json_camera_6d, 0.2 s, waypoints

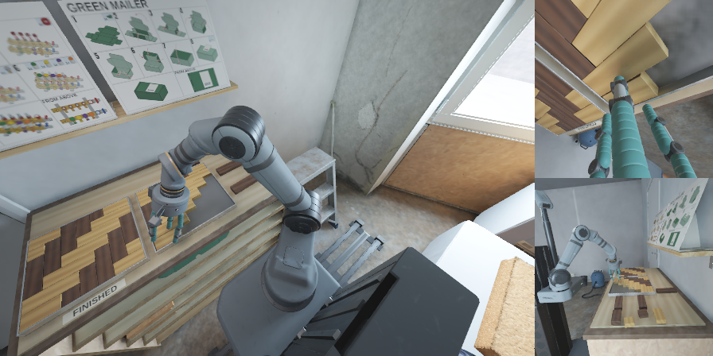R -357 198 629, -36 80 48, 70 -11 71, 61. Base. Camera 659, 0 -66 -75
{"arm": {"position": [-0.357, 0.198, 0.629], "rotation": [-0.618, -0.588, 0.522, 0.699, -0.108, 0.707], "gripper": 0.061}, "base": [0.000, 0.000, 0.000]}

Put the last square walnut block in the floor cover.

{"arm": {"position": [-0.356, 0.196, 0.628], "rotation": [-0.619, -0.589, 0.520, 0.699, -0.110, 0.706], "gripper": 0.061}, "base": [0.000, 0.000, 0.000]}
